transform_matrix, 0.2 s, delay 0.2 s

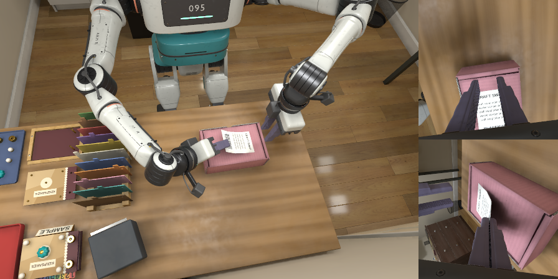R 521 27 115, -37 71 -60, -1 -64 -77, 0. L 509 165 131, 0 -6 -100, 100 -1 0, 30. Base. Camera 785 -109 791, -39 12 -91, 18 98 6
right matrix: 0.930 -0.011 -0.368 0.521 0.275 -0.643 0.714 0.027 -0.244 -0.765 -0.595 0.115; gripper: 0.000
left matrix: 0.014 1.000 -0.001 0.509 0.998 -0.014 -0.055 0.165 -0.055 0.000 -0.998 0.131; gripper: 0.030
base: 0.000 0.000 0.000

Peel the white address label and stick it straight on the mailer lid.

right matrix: 0.930 -0.010 -0.367 0.522 0.275 -0.645 0.713 0.019 -0.244 -0.764 -0.597 0.098
left matrix: 0.013 1.000 -0.001 0.509 0.998 -0.013 -0.056 0.165 -0.056 -0.001 -0.998 0.131
